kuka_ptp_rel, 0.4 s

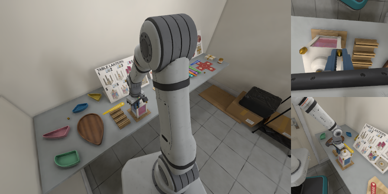R joints -11 19 125 0 36 -23, 467 76 139, 0 0 -100, -55 83 0, 13. Torso joints 485. Base. Head -14 47. Camera 1 131 736, 66 -17 -73, -24 -97 0

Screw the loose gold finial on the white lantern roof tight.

PTP_REL {A1 0.02, A2 0.05, A3 -0.05, A4 0.00, A5 0.01, A6 49.97}
GRIP(0.0)
